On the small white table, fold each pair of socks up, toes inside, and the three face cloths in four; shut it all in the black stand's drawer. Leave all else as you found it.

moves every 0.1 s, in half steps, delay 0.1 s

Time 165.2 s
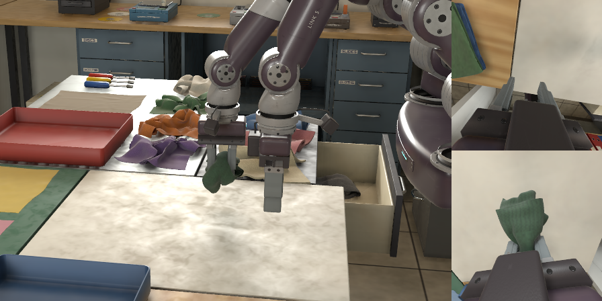C520 R499640595500600499600500494029e548534603 L523625529500600500512500599050e559508526

R555484554500490500500
R554486556500490500500
R554488556501490498500
R554488556501488498500
R556488556501486498500
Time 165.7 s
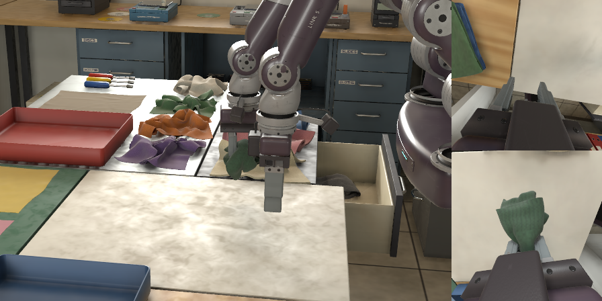C520 R512637607499600499600501503029e554525611 L523625529500600500512500599050e559508526

R556488558502486501500
R558490559502486499500
R558492559501484498500
R557494561501484498497
R557494563500484500496
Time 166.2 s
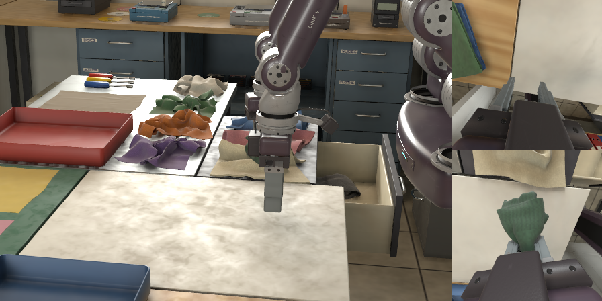C520 R526635622499600499599501516029e562518619 L523625529500600500512500599050e559508526

R559494561500482500500
R559496561501482498500e520484539 Le500500500
R560498564502482499500
R562500564502482499500
R566500567501480498500
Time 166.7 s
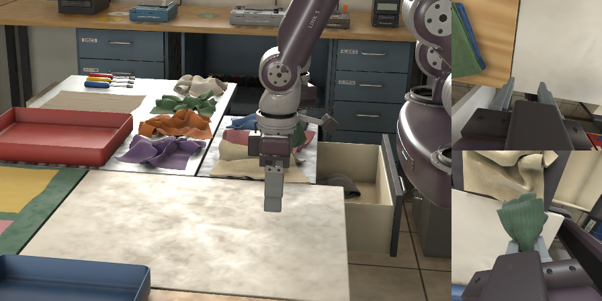C520 R541634638499600499595501531026e569513630 L523625529500600500512500599050e559508526

R569500570500478500500
R569500570500476500500
R569500570502476499500
R569502570502474499500
R568502572502474499500
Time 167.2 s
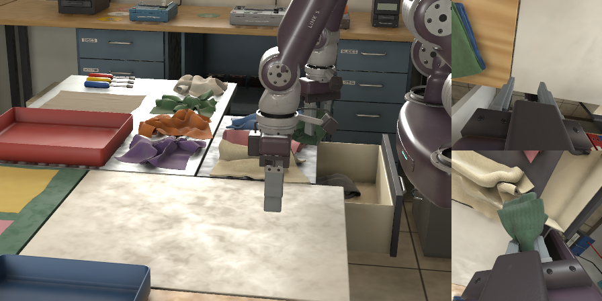C520 R558634656499600499587502549026e578512642 L523625530500600500512500599050e559508526

R565502571502474499500
R561502570502474499500
R556502566501474498500
R550504565501474498500
R544506563502472501500
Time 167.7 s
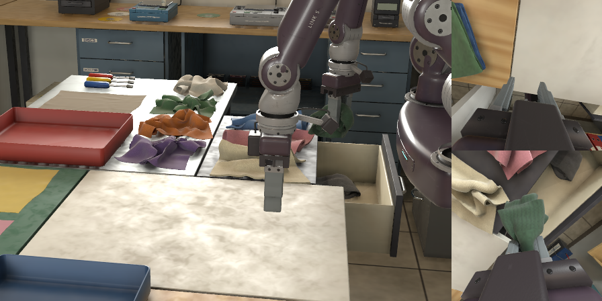C520 R574635674499600499573501568026e588513654 L523625530500600500512500599050e559508526

R544508563502472501500
R542512564502470499500
R539516566502468499500
R538520563502468499497
R536524561502470501496
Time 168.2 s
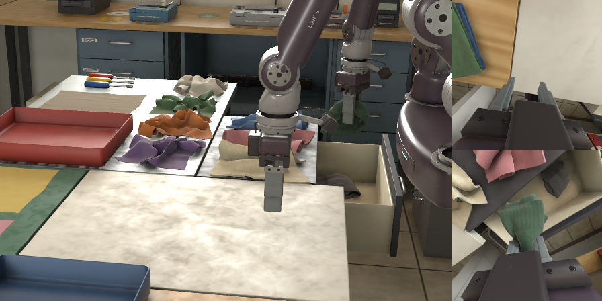C520 R584638691499600499553501585026e595518665 L523625530500600500512500599050e559508526

R532528555502470501500
R526530547502474499500
R519530535502478499500
R514530525502482501500
R508532517500484500500
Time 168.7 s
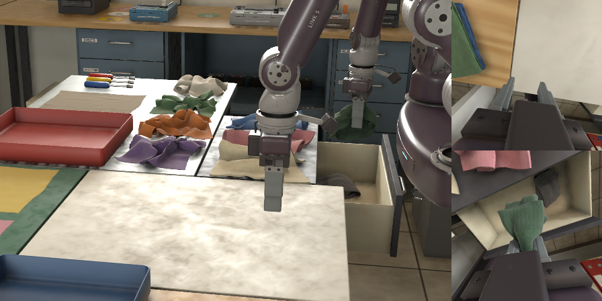C520 R591646705500600499531501595023e599526675 L523625530500600500512500599050e559508526

R505536510500488500500
R502542507502490501500
R503546505502490501500
R501548504502492501500
R501552502502492501500
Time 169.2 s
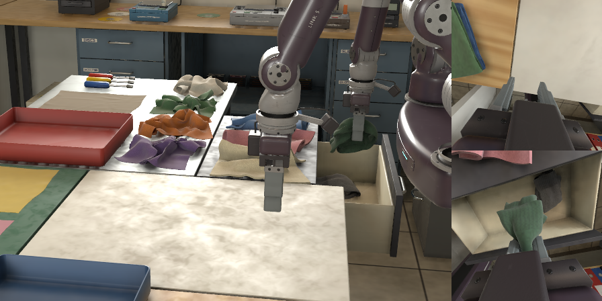C520 R592657708500600499520501598023e599536681 L523625530500600500512500599050e559508526

R502556501502492501500
R502556501500494500500
R502552501500496500500
R502552501502496501500
R502548501502496501500
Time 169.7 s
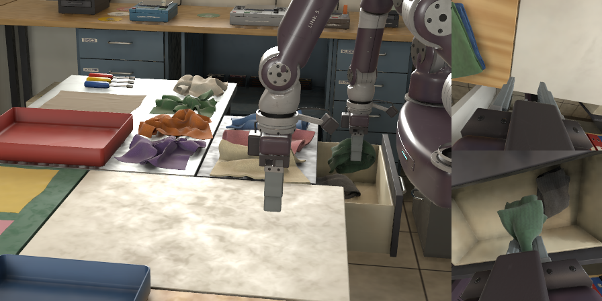C520 R592672709500600499514501599023e597549687 L523625530500600500512500599050e559508526

R501546498
R499542498
R496540499
R491536502
R487536500
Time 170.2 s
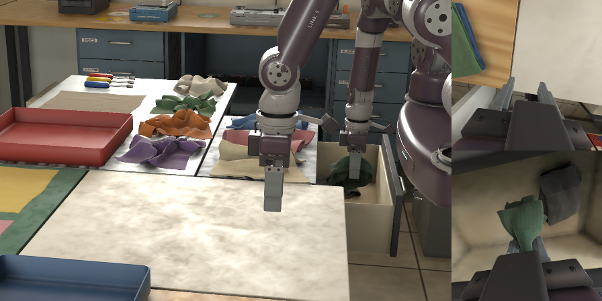C520 R592684709500600499513501599023e596561690 L523625530500600500512500599050e559508526

R484534499
R482532499
R479532500
R481528501
R487516500
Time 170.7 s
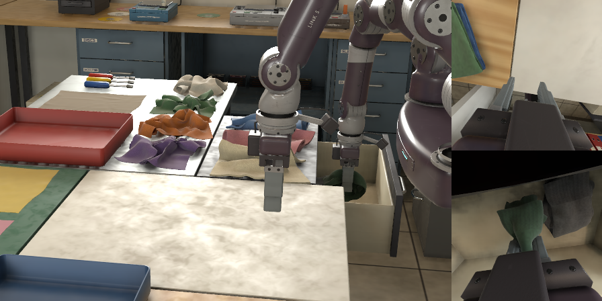C520 R587694710500600499513501599023e593570690 L523625530500600500512500599050e559508526

hold
hold
hold
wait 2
R499498498
hold
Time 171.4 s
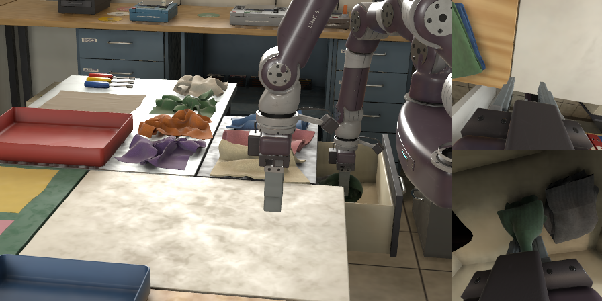C520 R586696710500600499513501599023e591573690 L523625530500600500512500599050e559508526

hold
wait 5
R492498500
R482500499
R482504499
R487506496
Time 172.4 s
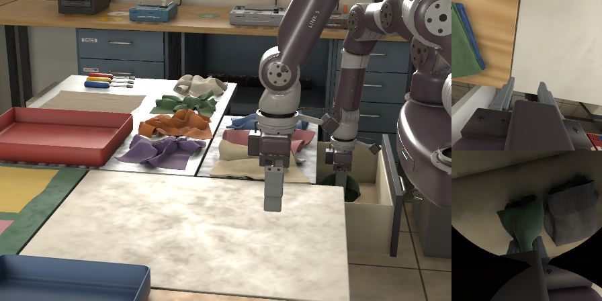C520 R583697710500600499513501599023e590573689 L523625530500600500512500599050e559508526

R497508497
R503510497
R507512498
R507514498
R507514498
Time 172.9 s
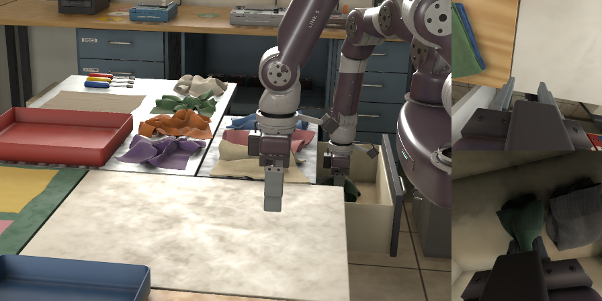C520 R582700710500600499513501599023e589576689 L523625530500600500512500599050e559508526

R507514498
R505512497
R505510497
R505508497
R502508499
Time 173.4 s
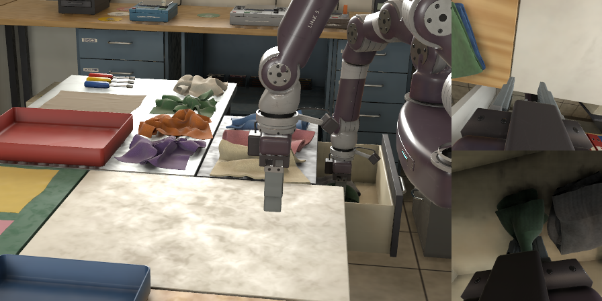C520 R584704710500600499513501599023e590580689 L523625530500600500512500599050e559508526

hold
hold
hold
R502502499500500500507
hold
hold
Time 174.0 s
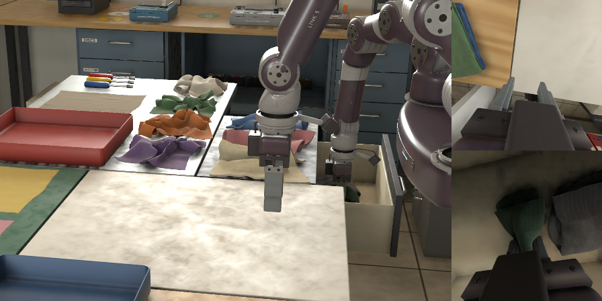C520 R584705710500600499513501599023e590581689 L523625530500600500512500599050e559508526

R501498498502498501497
hold
R501500498500500500500
R501500498500500500514
R501500496
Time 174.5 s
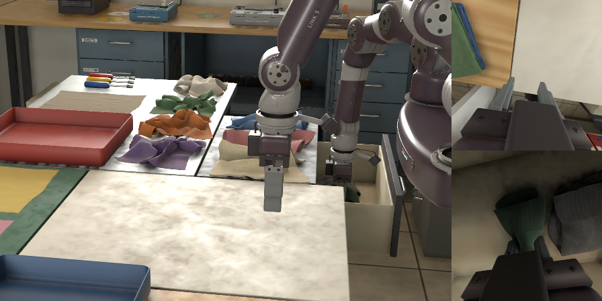C520 R584705710500600499512501599028e590581689 L523625530500600500512500599050e559508526

R502498494500500500526
R500498494
R500500492500500500538
R500500492
R500498494500500500514
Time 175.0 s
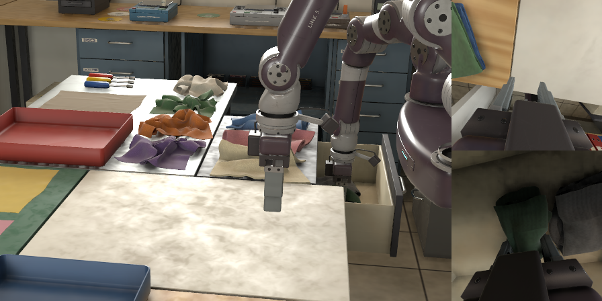C520 R584705709500600499512501599064e590581689 L523625530500600500512500599050e559508526

R500496494
R502496494500500500510
R502498494
R501498496
R500498494
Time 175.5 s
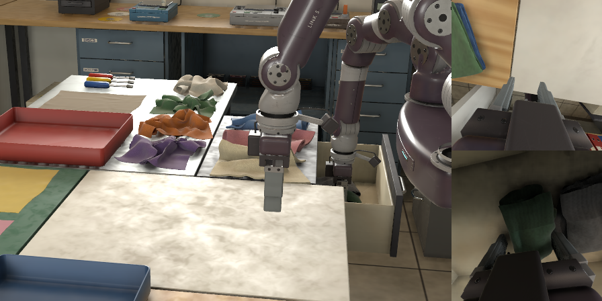C520 R583705707500600499512501599088e589581689 L523625530500600500512500599050e559508526

hold
hold
R501496498
hold
hold
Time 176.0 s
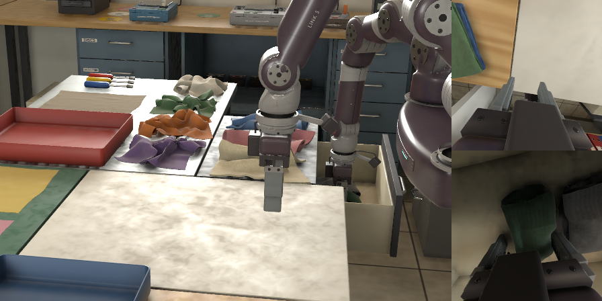C520 R583705707500600499512501599088e589581689 L523625530500600500512500599050e559508526

R502488499
R502478499502500501503
R502470499
R503466497
R502462499
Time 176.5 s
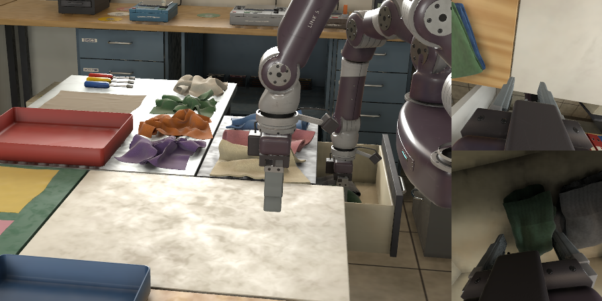C520 R583701707500600500512500599091e589577689 L523625530500600500512500599050e559508526

R502460499
R504458499
R507454498
R509448497
R510446495
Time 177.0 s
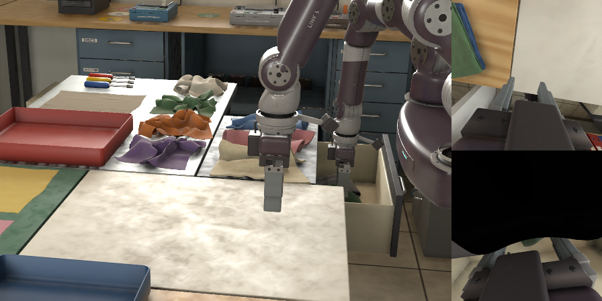C520 R584691706500600500512500599091e590566688 L523625530500600500512500599050e559508526

R512442493
R515438492
R517434491
R517430491
R519426491
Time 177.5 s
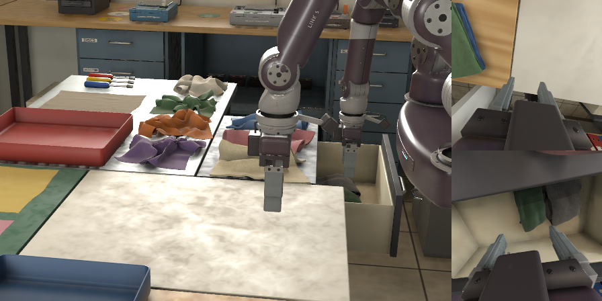C520 R587676705499600500512500599091e593551686 L523625530500600500512500599050e559508526

R519428491
R512452493
hold
hold
hold
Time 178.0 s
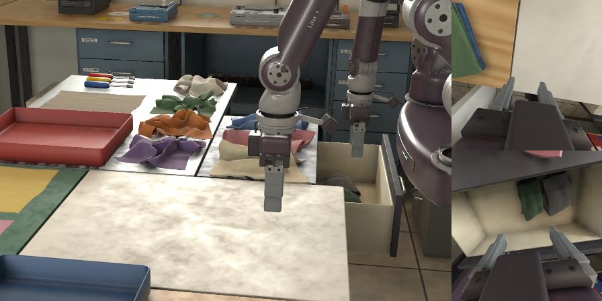C520 R591662703500600500512500599091e596539681 L523625530500600500512500599050e559508526

hold
hold
R503494497e498494506 L503496497
R503482497e498482506 L501484498
R501468498e499468504 L501468498
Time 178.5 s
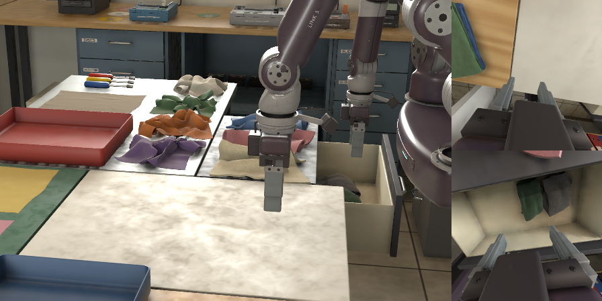C520 R591662703500600500512500599091e596539682 L523625530500600500512500599050e558507527

R501454498e500458500 L502454499e509460498
R502442499e501446498 L503442497e515454498
R503438497e502444494 L503440497e515452498
R501446498e501450496 L501448496e504454499
R501456498e500458500 L501456498e498458499
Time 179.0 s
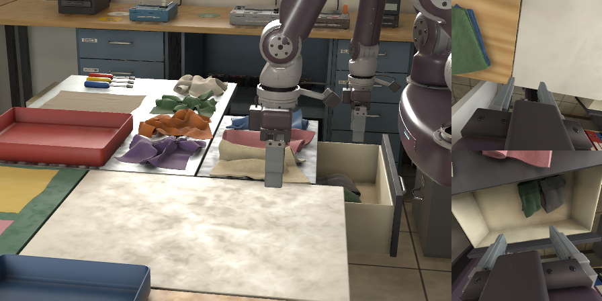C520 R591650703500600500512500599091e596527681 L523613530500600500512500599050e560496526

R501460498e499462502 L501460498e496458501
R501456498e499458502 L502458499e498456499
R503458497e499460504 L503460497e496458501
R503470497e498470506 L503470497e491466502
hold
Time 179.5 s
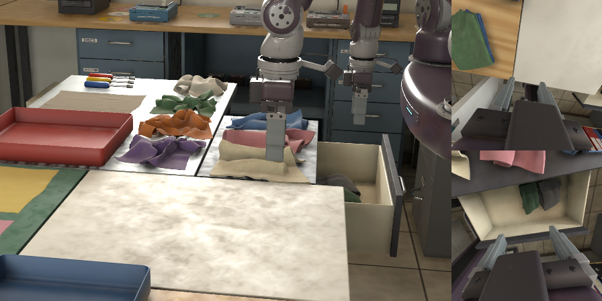C520 R591639703500600500512500599091e596516681 L523601530500600500512500599050e560485526

R501494498
hold
hold
hold
B500499500
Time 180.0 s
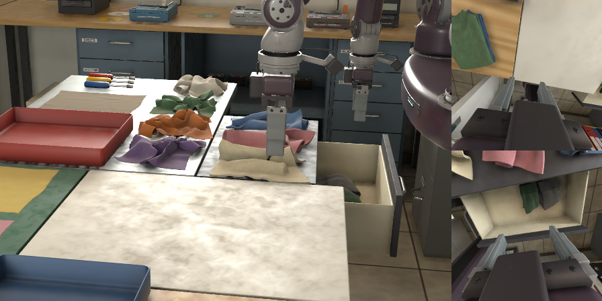C520 R591637703500600500512500599091e596514682 L523600530500600500512500599050e559483526

L501498498 B500493500
B500481500
R501500502 B500468500
B500457500
B500448500
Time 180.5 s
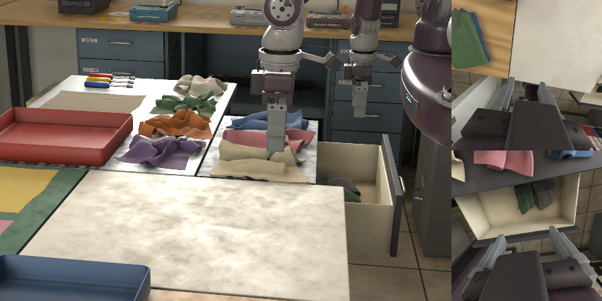C520 R592637711500600500512500599091e597514689 L524600538500600500512500599050e560483533

B500442500
B500439501
B500438501
B500440500
B500446500
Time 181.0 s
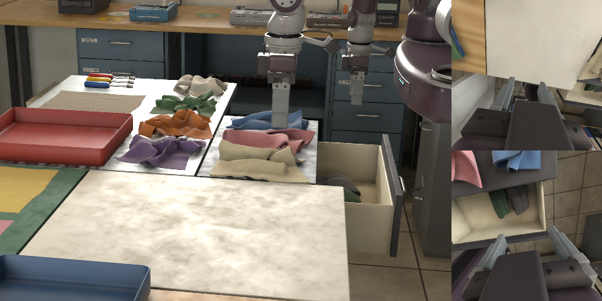C520 R595637743500600500512500599091e600514719 L528600570500600500512500599050e563483563

B500455500
B500464500
B500476500
hold
hold
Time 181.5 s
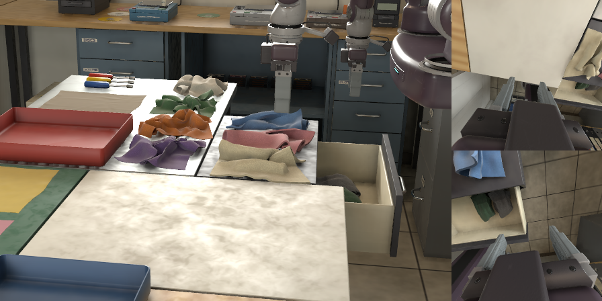C520 R598637763500600500512500599091e603514740 L530600589500600500512500599050e566483585

hold
hold
hold
hold
hold
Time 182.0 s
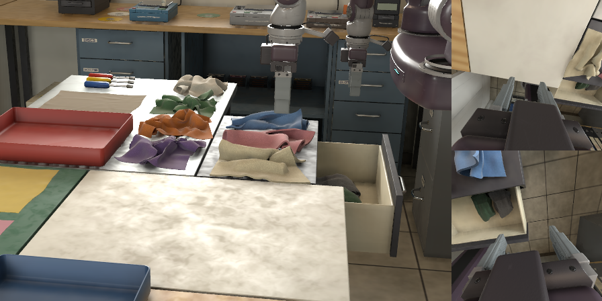C520 R598637762500600500512500599091e603514741 L530600588500600500512500599050e566483585

hold
hold
R489488488500500500496 L501500498
R478480481500500500492 L498502499500500500504
R472478473 L496506499
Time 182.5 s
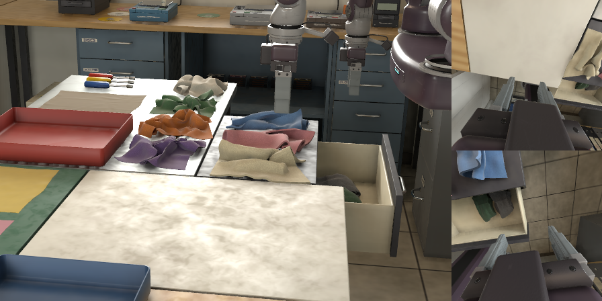C520 R596636761500600500512500599083e602513740 L530600589500600500512500599050e566483585

R472480469500500500495 L494508498
R471480464 L492508500
R471480462500500500496 L491508502
R472484460 L490510505
R473486457500500500496 L486512511502502501503
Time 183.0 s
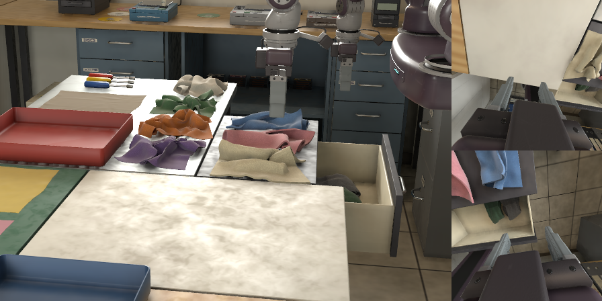C520 R588631753500600500512500599074e596508734 L527603589500600500512500599054e563485586

R474490455 L484516518
R472492452 L481520528
R470496447 L476522539
R469498443499498502496 L474524546
R469500435 L472526552
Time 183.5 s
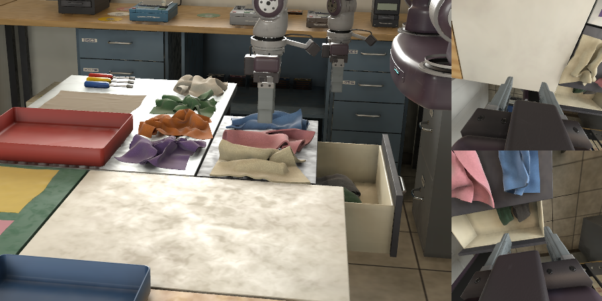C520 R580630740500600501512499599066e589505727 L522608597500600500513500599057e557490590

R470500426499498502500 L471528556500502500500
R467500420499496504500e476502439 L469530562e481522522
R464500416499496504497e490504420 L468532566e486522521
R461500411498496506500e497506412 L468534568501502502500e474546545
R464500408498496506500 L468536568
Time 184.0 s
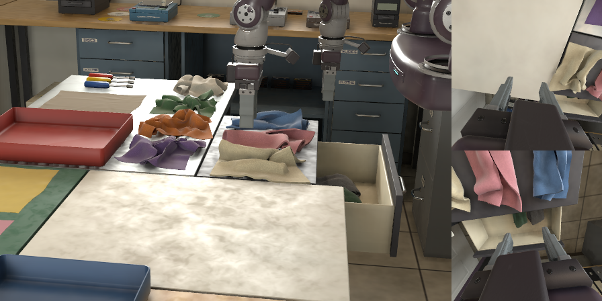C520 R571631721498600501510499600063e581504714 L513616613500600500514500599057e551499600

R463500408498494506500 L467536570
R464502408498494506496 L469536568502502501500
R467502407498494506500 L472536567
R469502407498496506500 L476534562
R470504412498496506500 L479532556
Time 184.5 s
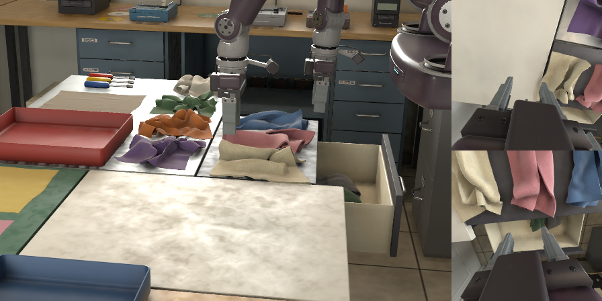C520 R561632697494600501505499600059e578506692 L505626631501600499515500599057e545513611

R472504417498496506497 L481532551
R477504422498496506500 L485532544
R480504427498496506500 L489532538
R482508434 L493530531
R483512439497498503500 L495528526
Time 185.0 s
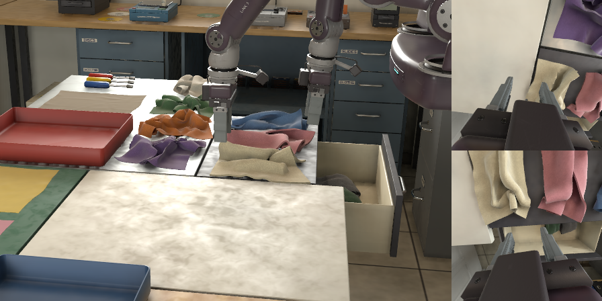C520 R555634676490599502502499600056e576508676 L500635643501600500515500599057e543526619

R483516443499498504500 L495526524
R487520444 L497526524
R487524444499498502500 L498528522504500501500
R487526446499496502500 L498528520
R488532449 L498528520
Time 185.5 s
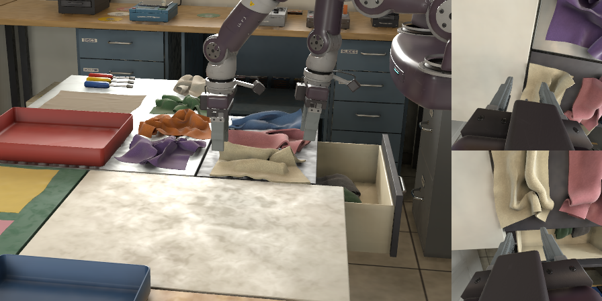C520 R551639662488599502501498600056e572513664 L499643649500600501515499599057e542536622

R489534451501498502500 L499526518502502501500
R490536455 L499528516
R490538457 L500528515504500501500
R492540458499498502500 L501528511
R494538463501498502500 L502524509504500499500
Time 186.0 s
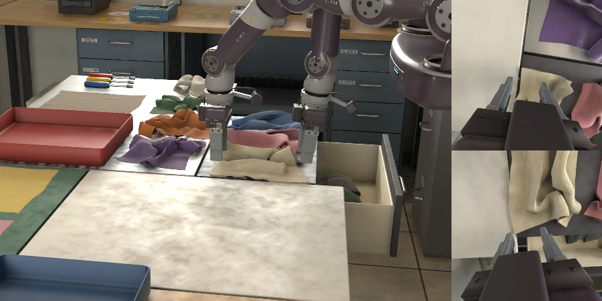C520 R548649650487599503499497600056e568523653 L498651654500600503516497599057e542546625

R497524476 L500514506
hold
hold
hold
L502498499
